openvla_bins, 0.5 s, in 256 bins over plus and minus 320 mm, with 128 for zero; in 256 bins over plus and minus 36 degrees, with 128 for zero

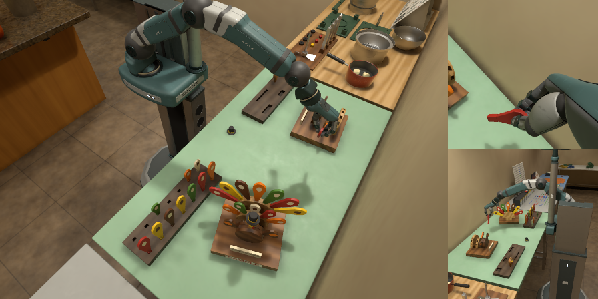R 338 -66 934, 5 63 77, 88 34 -34, 2, tips 16 39 124, 21 56 127, 4 56 126. Base. Camera 920, 1 -60 -80

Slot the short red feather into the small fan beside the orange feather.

128 128 128 129 128 127 0 128 128 128 128 128 128 128 128 128 117 128 131
